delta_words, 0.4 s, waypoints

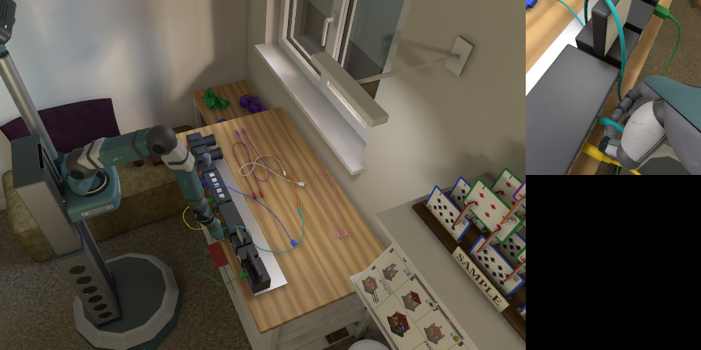R -126 1524 1017, 12 81 57, 33 51 -79, 1, tips 17 34 106, 18 57 108, 6 44 70. Base. Camera 2351, 3 75 66, 100 -4 0

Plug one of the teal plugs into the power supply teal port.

R left 1 down 1 away 2 tipaway 2 cw 6 tipright 7 open 5t500498501i499505500m500500502
